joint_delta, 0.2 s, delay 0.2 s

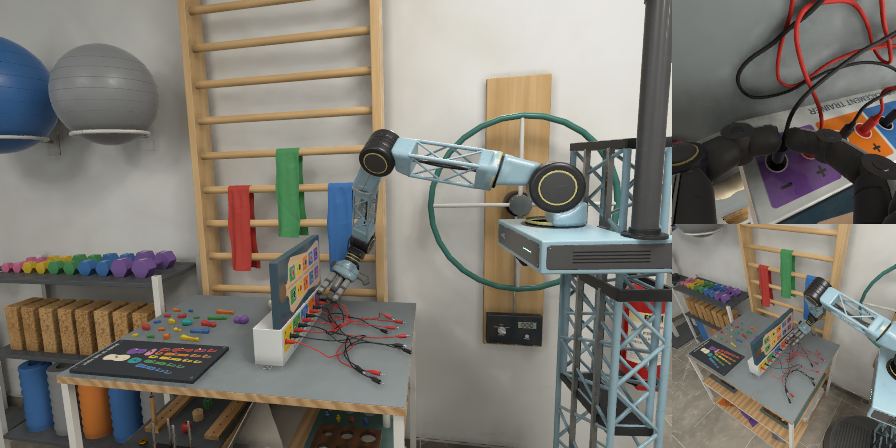R joints 14 73 -37 90 -81 -66 -9, 739 -347 857, 48 37 -79, -1 91 41, 2, tips 0 -15 158, 30 125 157, 0 11 160, -30 123 159. Torso joints 664. Camera 542 1211 1394, 10 -98 -15, -99 -10 -4

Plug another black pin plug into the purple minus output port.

R500500500500500500500498t500520486i500492507m500470477r500491507
